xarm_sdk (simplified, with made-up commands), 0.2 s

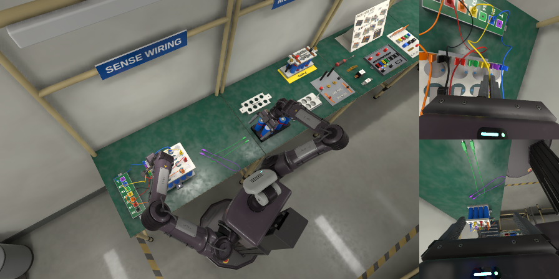R 268 -420 285, 23 63 -74, -94 34 0, 110. L 614 102 187, 38 3 -92, 91 -19 37, 3. Base. Camera 139 322 1560, 21 -37 -91, -78 -62 7
right.set_servo_cartesian([268.4, -419.6, 285.5, -179.7, 42.1, -109.7])
right.set_gripper_position(850)
left.set_servo_cartesian([614.2, 102.3, 187.5, 158.1, -6.0, 80.4])
left.set_gripper_position(20)
base.move(0.0, 0.0, 0.0)

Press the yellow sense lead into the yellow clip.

right.set_servo_cartesian([268.5, -419.6, 285.5, -179.7, 42.1, -109.7])
left.set_servo_cartesian([613.8, 102.9, 186.8, 158.1, -6.0, 80.3])
left.set_gripper_position(34)
base.move(0.0, -0.1, 0.0)
